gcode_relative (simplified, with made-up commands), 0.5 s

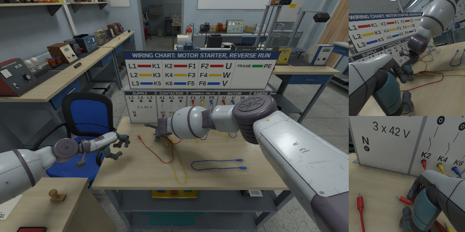R 862 111 799, 6 30 -95, 98 -21 -1, 13, tips 24 35 133, 26 82 135, 8 55 93. L 649 256 918, 19 -45 -87, -74 52 -43, 13, tips 24 -35 133, 26 -82 136, 9 -55 93. Base. Head 0 38. Camera 160 0 1521, 79 0 -62, 0 -100 0

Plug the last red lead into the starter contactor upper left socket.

T1 G91 G1 X0.0 Y0.0 Z0.0 A0.0 B0.0 C0.0 S6.1
T1 M100 (thumb) 0.4 4.7 -0.2
T1 M100 (index) 0.0 -5.0 0.0
T2 G91 G1 X0.0 Y0.0 Z0.0 A0.0 B0.0 C0.0 S12.9
